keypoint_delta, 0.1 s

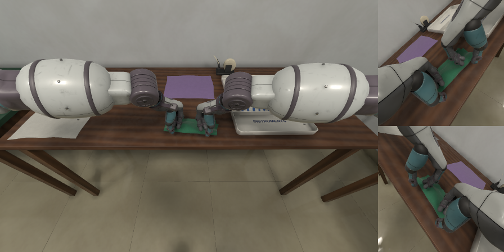R 69 479 400, -1 98 -17, -43 15 89, 21, tips 21 38 153, 30 79 154, 6 79 154. L -63 477 412, 0 98 -17, -42 -16 -89, 20, tips 21 -38 153, 30 -78 154, 6 -78 154. Base. Head 0 49. Camera 1322, 0 75 66, 100 0 0

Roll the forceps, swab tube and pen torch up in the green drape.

R500508498498501504502500496t500500500i500500500m500500500 L500508498498499496502501504t500499500i500500500m500500500 B500500500 E500500
